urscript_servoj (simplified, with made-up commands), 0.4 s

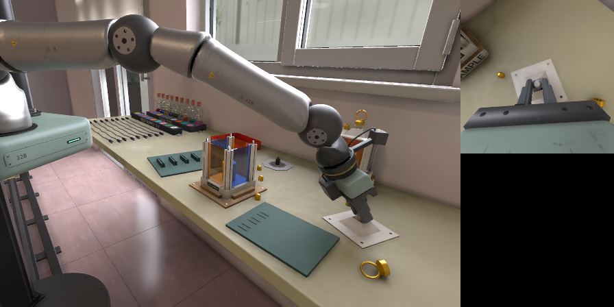R joints -6 79 -4 37 25 33 -35, 876 108 777, 53 22 -82, 39 -92 0, 19. Torso joints 498. Base. Camera 715 -400 1052, -23 91 -33, 96 26 5
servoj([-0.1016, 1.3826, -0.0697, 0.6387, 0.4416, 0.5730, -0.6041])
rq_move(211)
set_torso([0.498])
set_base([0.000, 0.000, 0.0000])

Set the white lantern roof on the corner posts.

servoj([-0.1064, 1.2842, -0.0791, 0.6944, 0.4285, 0.6140, -0.5837])
rq_move(255)
set_base([0.000, 0.000, -0.0001])
